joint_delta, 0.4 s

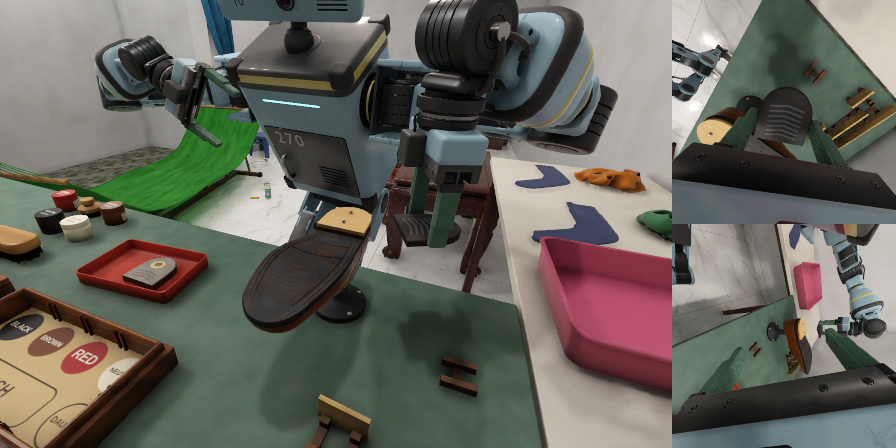R joints 113 52 -66 131 -59 50 -116, 354 -34 279, -14 86 -49, -9 48 87, 110. L joints 125 74 -75 105 98 -109 -22, 450 428 216, -2 -1 -100, 82 57 -2, 70. Torso joints 355. Base. Camera 825 503 400, -77 -43 -47, -50 86 3

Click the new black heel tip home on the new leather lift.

L508483514538524491732490
